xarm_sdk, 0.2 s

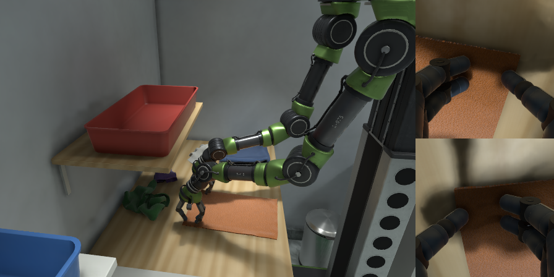R 567 -135 25, -1 -1 -100, -100 8 1, 31, tips 0 -25 146, 12 23 147, -12 23 147. L 580 62 26, 0 0 -100, 100 3 0, 31, tips 0 25 146, 12 -23 147, -12 -23 147. Base. Camera 390 936 806, 13 -89 -43, -99 -14 0
right.set_servo_cartesian([566.9, -135.1, 25.5, 179.6, -0.4, -94.7])
right.set_gripper_position(208)
right.move_thumb(0.0, -25.2, 146.2)
right.move_index(11.5, 22.9, 146.5)
right.move_middle(-11.5, 22.6, 147.2)
left.set_servo_cartesian([580.4, 62.2, 26.2, -179.9, -0.2, 91.6])
left.set_gripper_position(208)
left.move_thumb(0.0, 25.1, 145.7)
left.move_index(11.5, -22.8, 147.2)
left.move_middle(-11.5, -22.9, 147.2)
base.move(0.0, 0.0, 0.0)

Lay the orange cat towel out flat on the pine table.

right.set_servo_cartesian([575.8, -136.8, 45.9, 179.9, -0.3, -94.7])
right.set_gripper_position(206)
right.move_thumb(0.0, -24.6, 145.7)
right.move_index(11.5, 23.0, 146.8)
right.move_middle(-11.5, 23.5, 146.8)
left.set_servo_cartesian([590.1, 62.4, 46.1, -179.9, -0.2, 91.6])
left.set_gripper_position(200)
left.move_thumb(0.0, 24.5, 145.2)
left.move_index(11.5, -22.6, 147.3)
left.move_middle(-11.5, -22.7, 147.3)
base.move(-0.1, 0.0, 0.0)
